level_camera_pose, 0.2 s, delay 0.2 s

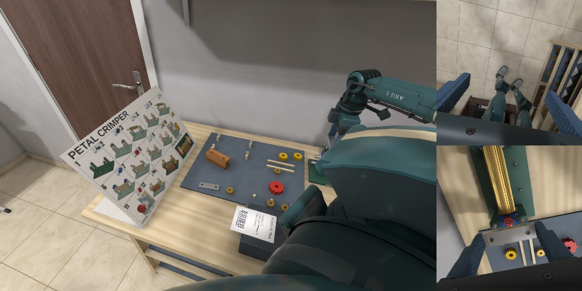R 392 426 513, 0 100 0, -30 0 -95, 72. L -466 287 -59, 0 100 0, 32 0 95, 110. Base. Head -42 41. Camera 586, 0 66 75, 100 0 0
R598606378500600500470500405072 L384572235500600500532500595110 B500500500 E500500

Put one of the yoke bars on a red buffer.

R598613379502600499469499405062
